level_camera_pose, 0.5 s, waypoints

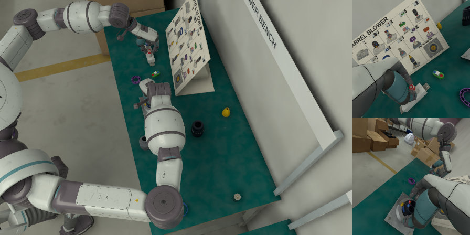R -147 1278 750, 1 100 1, -37 0 93, 62, tips 21 16 154, 30 98 155, 5 98 155. L -157 1272 1035, -1 100 0, -100 -1 -6, 7, tips 22 -38 153, 24 -78 155, 9 -54 93. Base. Camera 1340, -2 89 46, 100 2 0
R463819438501600501463500593062t500500500i500500500m500500500 L461818509499600500400499494007t500500500i500500500m500500500 B500500500

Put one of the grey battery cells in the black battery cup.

R472803434501600501469500595073t500496500i500507500m500506500 L461818509499600500400499494000t500494498i501507498m500500498
